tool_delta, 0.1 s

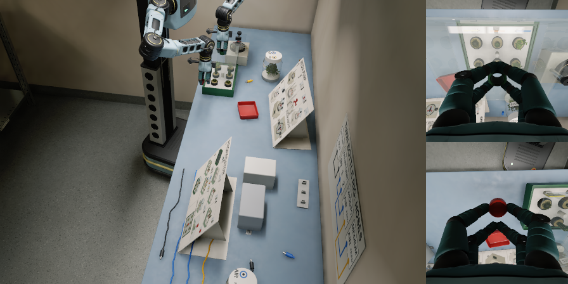R -12 1244 1667, 0 100 1, 15 0 99, 24, tips 19 -18 130, 19 22 131, -19 5 130, -19 -6 130. L 79 1205 1893, 0 100 0, 15 0 99, 0, tips 19 5 129, 19 -5 129, -19 -12 131, -19 13 131. Base. Camera 1425, 2 71 70, 100 -2 0

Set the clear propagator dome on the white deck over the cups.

R500500500500500500485t500510497i500483494m500487493r500514493 L501500535500500500500t499495497i500510495m500514494r500485494 B500500500
